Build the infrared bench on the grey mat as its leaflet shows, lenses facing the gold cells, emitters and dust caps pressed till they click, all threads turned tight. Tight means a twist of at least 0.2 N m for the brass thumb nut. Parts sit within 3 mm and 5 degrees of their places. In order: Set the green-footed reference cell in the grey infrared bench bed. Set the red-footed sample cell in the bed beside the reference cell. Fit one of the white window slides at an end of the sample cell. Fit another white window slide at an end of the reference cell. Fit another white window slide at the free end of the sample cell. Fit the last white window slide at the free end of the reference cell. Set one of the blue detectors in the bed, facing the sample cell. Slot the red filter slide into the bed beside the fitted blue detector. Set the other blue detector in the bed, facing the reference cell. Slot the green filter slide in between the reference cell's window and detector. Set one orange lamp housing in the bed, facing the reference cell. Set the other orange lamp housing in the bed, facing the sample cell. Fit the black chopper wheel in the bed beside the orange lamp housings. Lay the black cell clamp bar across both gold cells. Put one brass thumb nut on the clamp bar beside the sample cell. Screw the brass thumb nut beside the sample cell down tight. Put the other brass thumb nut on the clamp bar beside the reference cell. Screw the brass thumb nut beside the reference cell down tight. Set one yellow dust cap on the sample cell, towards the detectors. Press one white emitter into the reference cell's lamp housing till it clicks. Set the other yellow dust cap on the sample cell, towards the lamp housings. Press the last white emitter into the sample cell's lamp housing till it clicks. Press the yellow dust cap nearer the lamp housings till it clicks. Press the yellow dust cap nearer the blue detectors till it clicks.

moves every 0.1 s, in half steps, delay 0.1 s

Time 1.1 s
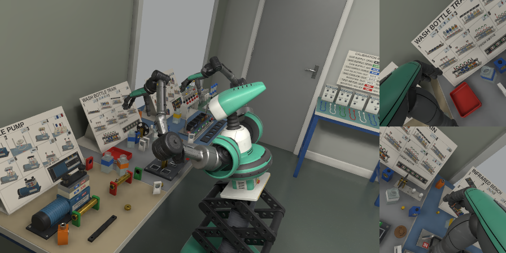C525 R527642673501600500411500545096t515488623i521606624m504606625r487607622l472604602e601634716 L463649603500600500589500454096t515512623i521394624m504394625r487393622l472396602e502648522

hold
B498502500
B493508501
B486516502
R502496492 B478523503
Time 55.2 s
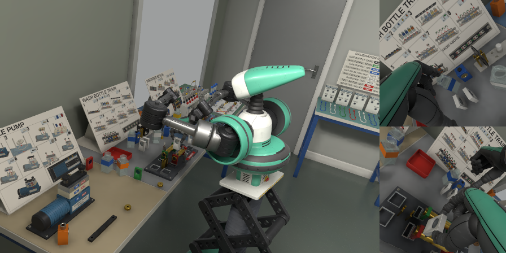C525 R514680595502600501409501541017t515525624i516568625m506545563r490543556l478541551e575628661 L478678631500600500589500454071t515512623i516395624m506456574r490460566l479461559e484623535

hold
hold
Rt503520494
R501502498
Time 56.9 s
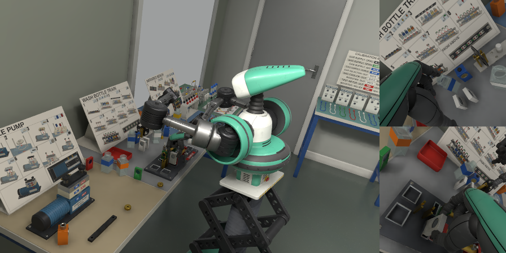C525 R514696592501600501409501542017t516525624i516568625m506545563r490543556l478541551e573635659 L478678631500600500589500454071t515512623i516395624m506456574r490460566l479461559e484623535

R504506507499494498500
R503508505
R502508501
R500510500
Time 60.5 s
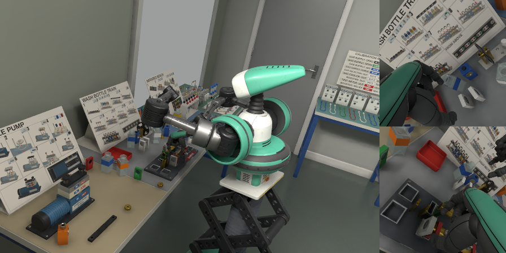C525 R515691597502600500408502539025t515519624i515574625m506543574r490541565l478540558e578634663 L475677630496599491589499454032t515486624i515420625m506456574r490460566l479461559e485621539

R519464598500498500500l501500501e583474558 L494508500490500505500t500497500i500503500
R523474611e599478559 L494512500492500506500
R524482616500498500500e607488553 L494516498492500506500t500499500i500503500
R524486616501498502500e607496541 L495520496493500504500t501493499i501510499m500500498r500500498l500500499
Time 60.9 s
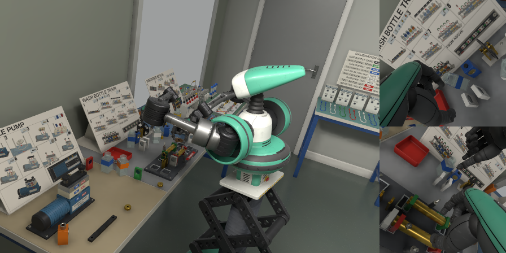C525 R519685620502600500407501538025t515519624i515574625m506543574r490540566l479540559e598630675 L474680630492598484589500454028t515483624i515424625m506456574r490460566l479461559e486621541

R524490616502498501500e607500532 L495520496493500502500t500498500i500502500m501500500r500501500l500501500
R522492615500498500500e602500522 L496520499495500503500t500501500i500497500m500500501r500500501
R522496615500498500500e596502514 L496522499495500503500m500500501l500500501
R523500611500498500500e588504508 L498522499495500503500
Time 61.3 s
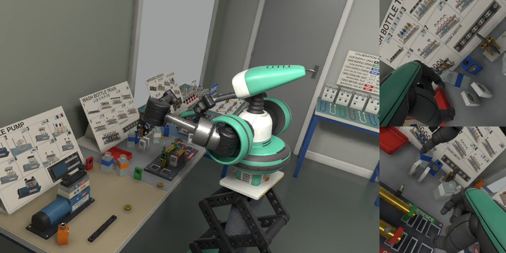C525 R524684644501600500407501536025t515519624i515574625m506543574r490540566l479540559e620630681 L473685629490597480589500454027t515482624i515424625m506457574r490460566l478461560e486623543

R521500609502498501500e577504502 L498518499
R520506587502498501500e557506498 L498522499
R513508562e536504498 L498522499
R507504533 L498520499498500501500
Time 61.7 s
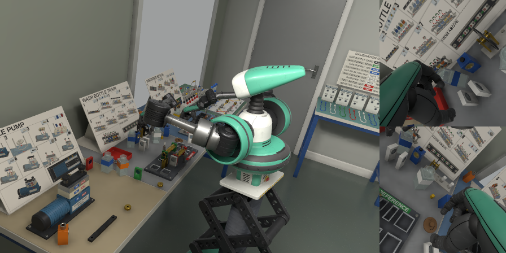C525 R527684663500600501406500535025t515519624i515574625m506543574r490540566l479540559e632631680 L472689630489597479589500454028t515483624i515424625m506457574r490460566l478461560e487625544

R503502511500500500500 L501522498
L500510500
hold
hold
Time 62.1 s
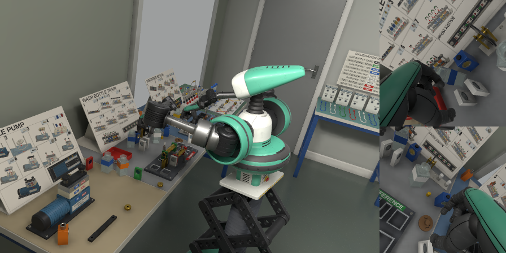C525 R528685664500600500406500535025t515519624i515574625m506543574r490540566l479540559e633631680 L472692629489597478589500454028t515483624i515424625m506457574r490460566l478461560e487626545

L498514499502504501500
L494532500502506501500
L496546499e499516502
L498548499e501514502
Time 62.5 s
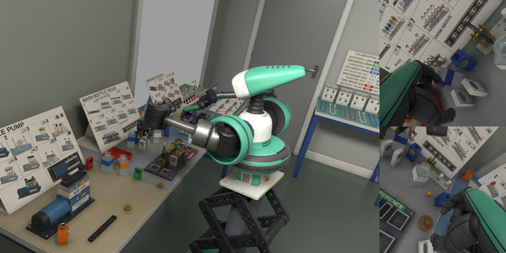C525 R528685664500600501406500535025t515519624i515574625m506543574r490540566l479540559e633631680 L472698629488597478588500452028t515483624i515424625m506457574r490460566l478461560e486628545

L500542500
L500534500
L500518500
hold
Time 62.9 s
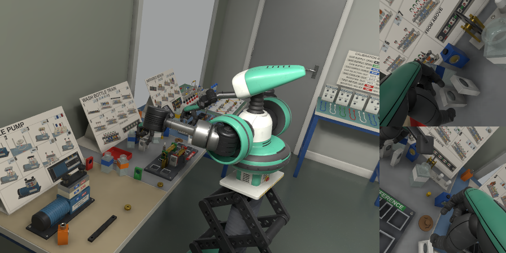C525 R528685664500600500406500535025t515519624i515574625m506543574r490540566l479540559e633631680 L471705630488597479588500452028t515483624i515424625m506457574r490460566l478461560e487632546

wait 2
Lt500494500i500505500
Li500510500
Lt500495500
Lt500496500i500504500
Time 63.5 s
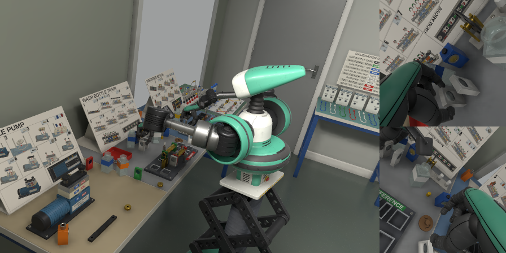C525 R528685664500600500406500535025t515519624i515574625m506543574r490540566l479540559e633631680 L471705630488597479588500452020t515478624i515430625m506457574r490460566l478461560e487631546

Lt500499500i500501500
Lt501492498i501508498m500500499r500500498l501500499
Lt501485497i502515496m500500497r500500497l501500497
Lt501481495i502519494m500500497r500500497
